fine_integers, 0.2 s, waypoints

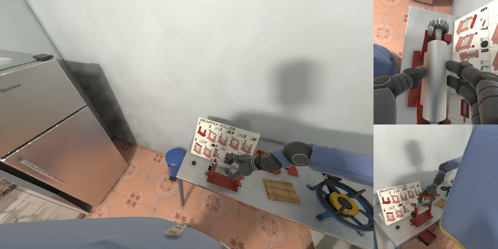R 548 -61 178, 16 51 -84, 98 4 21, 31, tips 0 -27 175, 15 26 177, -15 28 177. Camera 133 24 871, 66 28 -70, 38 -92 -1
54794,-6085,17822,-18906,-20778,-7406,3107,0,-2651,17507,1517,2613,17703,-1517,2798,17734

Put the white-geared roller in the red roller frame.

54724,-6051,17259,-18923,-20769,-7419,1626,0,229,16186,1517,333,16893,-1517,298,16743
